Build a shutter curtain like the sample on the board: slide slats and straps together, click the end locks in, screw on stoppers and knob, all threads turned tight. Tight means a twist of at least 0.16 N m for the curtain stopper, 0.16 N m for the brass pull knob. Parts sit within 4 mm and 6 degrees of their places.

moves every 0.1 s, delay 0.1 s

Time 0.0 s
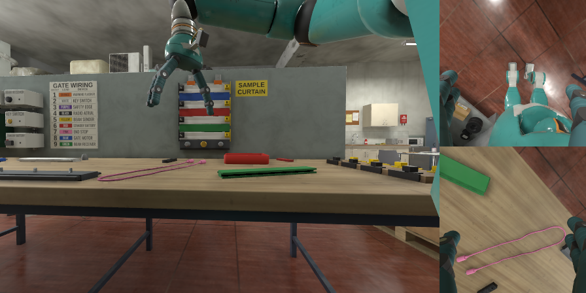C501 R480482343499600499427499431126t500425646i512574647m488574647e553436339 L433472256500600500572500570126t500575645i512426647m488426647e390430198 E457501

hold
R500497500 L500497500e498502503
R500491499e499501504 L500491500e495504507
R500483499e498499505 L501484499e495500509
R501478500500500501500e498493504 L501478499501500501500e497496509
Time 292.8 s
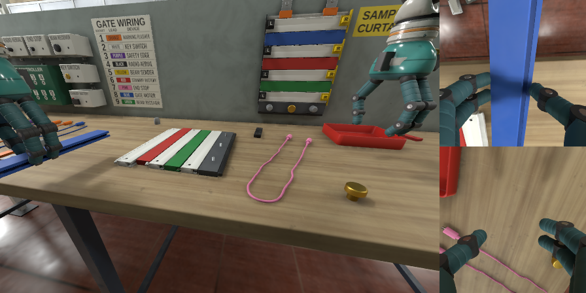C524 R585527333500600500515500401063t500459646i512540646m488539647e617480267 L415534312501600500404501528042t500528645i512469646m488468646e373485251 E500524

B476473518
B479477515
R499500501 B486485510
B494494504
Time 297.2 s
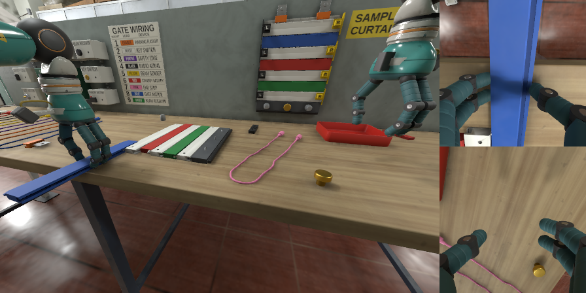C524 R585527333500600500515500401063t500459646i512540646m488539647e617480267 L421549336499600497404500527042t500528645i512469646m488468646e392494270 E500524

L506500522
L505500517
L503500509
hold
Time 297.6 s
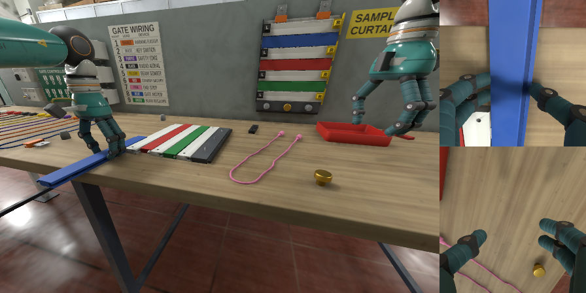C524 R585527333500600500515500401063t500459646i512540646m488539647e616480267 L423549343499600497404500527042t500528645i512469646m488468646e398493275 E500524

Lt500475491m500522494
hold
Lt500481494i500517496m500517496
Lt500493498i500506499m500506499
L500499500t500501500i500499500m500499500
Lt500502500i500498500m500498500
Lt500503500i500497500m500497500
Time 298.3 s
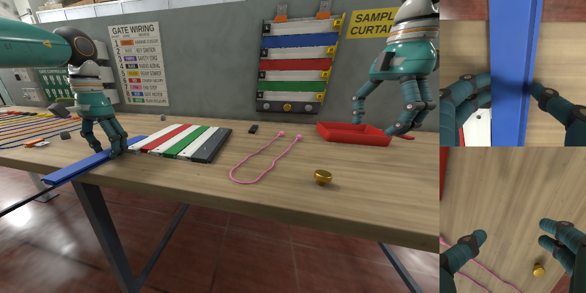C524 R585527333500600500515500401063t500459646i512540646m488539647e617480267 L423549343499600497404500527047t500530645i512467646m488467646e398493275 E500524

Lt500503500i500496500m500496500
Lt500508500i500494500m500494500
Li500496500m500496500
Li500498500m500498500
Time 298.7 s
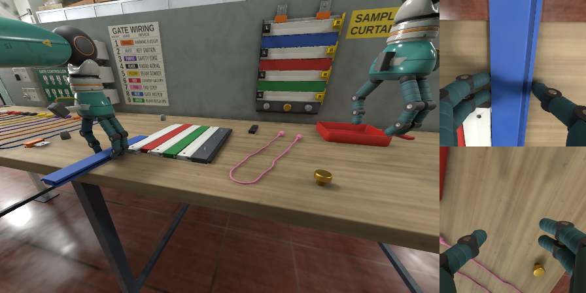C524 R585527333500600500515500401063t500459646i512540646m488539647e617480267 L423549343499600497404500527058t500537645i512462646m488462646e398492275 E500524

hold
L499500498
L496499489502500499500
L493498478503500499500
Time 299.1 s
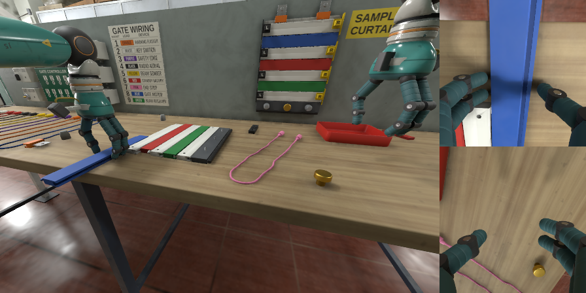C524 R585527333500600500515500401063t500459646i512540646m488539647e616480267 L422549341500600498404500528060t500539645i512462646m488462646e395493273 E500524

L489498464
L486499454
L484500449
L484501448
